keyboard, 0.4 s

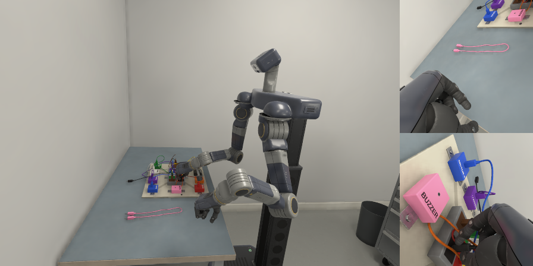R -81 625 1196, -11 80 59, -99 -5 -12, 0, tips 8 38 123, 25 55 126, 7 45 62, -10 43 56, -22 42 51. L 57 521 684, 6 99 12, 88 0 -48, 9, tips 14 -30 124, 15 -64 125, 6 -44 74, -10 -40 66, -21 -39 60. Base. Camera 1485, 1 27 96, 100 -5 0

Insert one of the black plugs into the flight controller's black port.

R> a1 r1 s1 k2 q2 l1 z8 thumb -2 -25 8 index -5 27 8 middle 0 -1 9 ring 0 -3 9 little 0 -2 7 L> x1
